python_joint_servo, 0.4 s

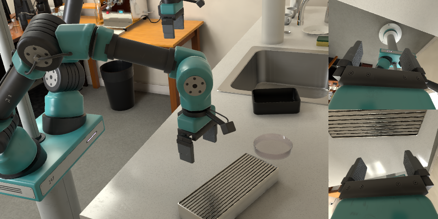R joints -10 41 73 -21 71 35, 725 -235 147, 0 0 -100, -30 -95 0, 94. L joints -17 9 104 -20 74 24, 500 262 286, 0 0 -100, 0 -100 0, 94. Camera 987 -1039 715, -35 81 -47, 93 35 -10
right.servo_j([-0.173, 0.724, 1.270, -0.360, 1.236, 0.615])
right.gripper.move(0.094)
left.servo_j([-0.300, 0.160, 1.813, -0.349, 1.293, 0.418])
left.gripper.move(0.094)

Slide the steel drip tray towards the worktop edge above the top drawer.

right.servo_j([-0.139, 0.921, 0.945, -0.359, 1.334, 0.646])
left.servo_j([-0.300, 0.160, 1.812, -0.347, 1.293, 0.417])
